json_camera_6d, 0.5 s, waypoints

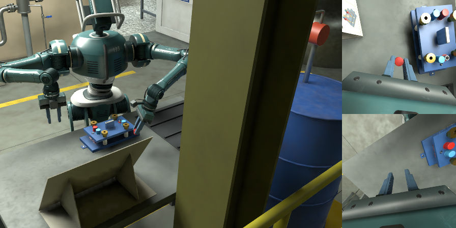R -521 25 1637, -6 87 49, 91 -16 39, 32. L -161 75 1719, -44 83 34, -31 -49 81, 22. Base. Camera 1041, 6 -86 -50
{"right": {"position": [-0.521, 0.025, 1.637], "rotation": [-0.419, -0.468, 0.779, 0.906, -0.157, 0.393], "gripper": 0.032}, "left": {"position": [-0.161, 0.075, 1.719], "rotation": [-0.841, -0.255, -0.477, -0.311, -0.494, 0.812], "gripper": 0.022}, "base": [0.000, 0.000, 0.000]}

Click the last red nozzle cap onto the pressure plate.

{"right": {"position": [-0.521, 0.026, 1.637], "rotation": [-0.419, -0.467, 0.779, 0.906, -0.156, 0.393], "gripper": 0.032}, "left": {"position": [-0.238, -0.008, 1.812], "rotation": [-0.772, -0.621, 0.131, 0.476, -0.429, 0.768], "gripper": 0.011}, "base": [0.000, 0.000, 0.000]}
